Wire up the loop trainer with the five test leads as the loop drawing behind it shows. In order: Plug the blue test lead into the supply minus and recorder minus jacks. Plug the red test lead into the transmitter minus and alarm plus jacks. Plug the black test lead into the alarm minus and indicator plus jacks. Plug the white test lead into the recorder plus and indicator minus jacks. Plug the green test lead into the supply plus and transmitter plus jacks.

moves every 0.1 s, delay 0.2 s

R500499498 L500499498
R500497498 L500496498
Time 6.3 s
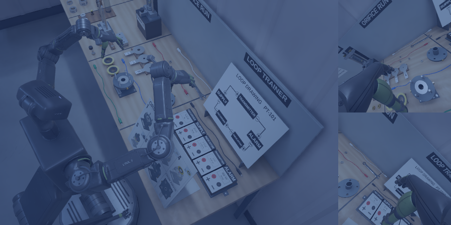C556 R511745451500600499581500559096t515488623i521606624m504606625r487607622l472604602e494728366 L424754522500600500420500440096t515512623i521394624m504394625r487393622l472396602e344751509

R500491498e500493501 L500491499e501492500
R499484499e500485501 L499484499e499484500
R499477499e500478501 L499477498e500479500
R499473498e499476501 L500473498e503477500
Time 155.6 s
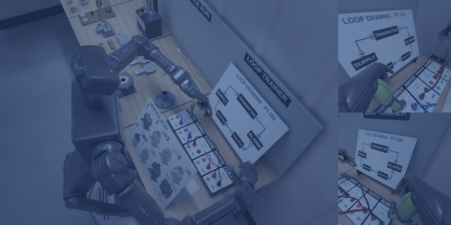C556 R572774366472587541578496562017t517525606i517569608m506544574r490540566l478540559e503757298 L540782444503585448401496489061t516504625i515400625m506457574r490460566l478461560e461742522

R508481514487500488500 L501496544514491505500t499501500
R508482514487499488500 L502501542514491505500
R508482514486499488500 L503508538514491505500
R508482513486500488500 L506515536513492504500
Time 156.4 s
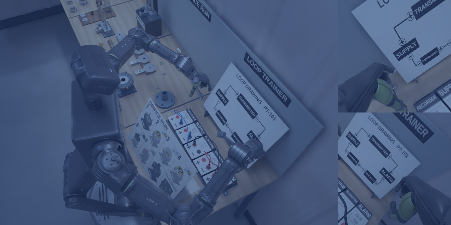C556 R581759376506600501575495566017t517525606i517569608m506544574r490540566l478540559e515745308 L542786481497599486409491460066t515509624i515399624m506457574r490460566l478461560e459735524

R506486510490500490500 L506517524510494503500
R504490506493500493500 L504513516507496502500
R501494503495500496500 L502507510504498501500
R500497501 L500502504502499500500
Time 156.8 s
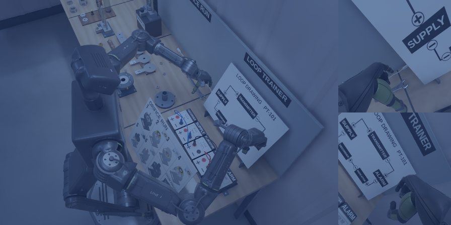C556 R585753381523596483574494567017t517525606i517569608m506544574r490540566l478540559e520740315 L545795495491600501414493449066t515509624i515399624m506457574r490460566l478461560e463736522

R499498500
L499499499
hold
hold
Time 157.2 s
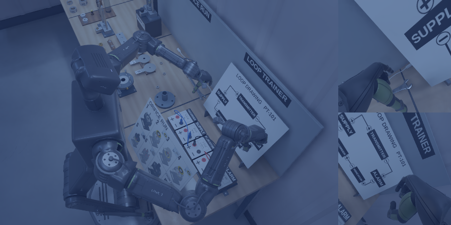C556 R586751382526594479574495568017t517525606i517569608m506544574r490540566l478540559e521739317 L546797498491599504415494447066t515509624i515399624m506457574r490460566l478461560e464737521

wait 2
R499499498
L500498498
R499500498
R499500499
hold
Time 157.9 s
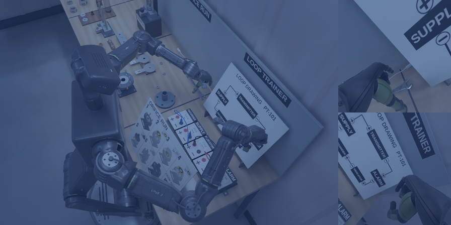C556 R586751382526594479574495568017t517525606i517569608m506544574r490540566l478540559e521739316 L546797497491599504415494447066t515509624i515399624m506457574r490460566l478461560e464737521

hold
B499502500
B497507499
L498499500 B495515498
B492523497
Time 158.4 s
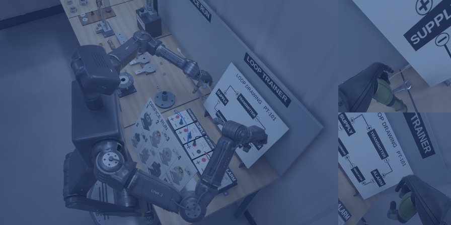C556 R586752382526594479574495568017t517525606i517569608m506544574r490540566l478540559e521739317 L546797497491599505415494447066t515509624i515399624m506457574r490460566l478461560e464737521

R497497504 B489530497
B486537496
B483544495
B482549494
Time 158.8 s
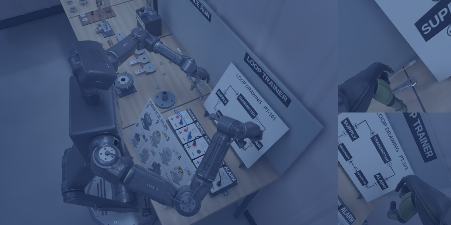C556 R581752388526594479574494567017t517525606i517569608m506544574r490540566l478540559e515739324 L542797504491599505415494448066t515509624i515399624m506457574r490460566l478461560e460737529

B480554494
B479557494
B478560494
B477562493
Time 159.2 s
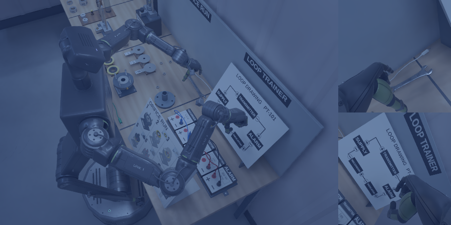C556 R569751405526594479575494566017t517525606i517569608m506544574r490540566l478540559e502739341 L531797521491599505414494449066t515509624i515399624m506457574r490460566l478461560e450737547

B477564493
B477563493
B477562493
B478560493
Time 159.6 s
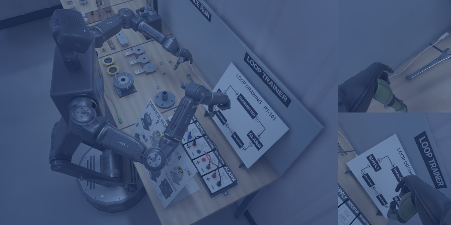C556 R554751426525594478576495564017t517525606i517569608m506544574r490540566l478540559e486739364 L519797544491599505413494451066t515509624i515399624m506457574r490460566l478461560e438737571

B479558493
B481553494
B482548495
B484542495
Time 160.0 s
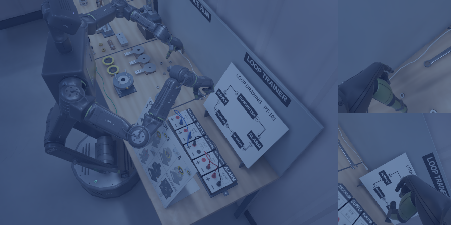C556 R540751448525594477578495563017t517525606i517569608m506544574r490540566l478540559e470739387 L507797566491599505412494453066t515509624i515399624m506457574r490460566l478461560e427737595

B486536496
B489529497
B492522497
B495514498
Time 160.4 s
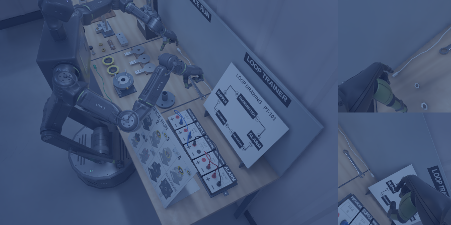C556 R530751463525594477579495561017t517525606i517569608m506544574r490540566l478540559e459739403 L499797582491599505411494454066t515509624i515399624m506457574r490460566l478461560e419737612

B498507499
hold
hold
hold
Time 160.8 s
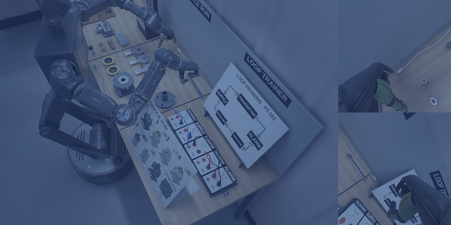C556 R526751469524594477579495561017t517525606i517569608m506544574r490540566l478540559e455739409 L496797588491599505411494454066t515509624i515399624m506457574r490460566l478461560e417737618

hold
hold
hold
hold
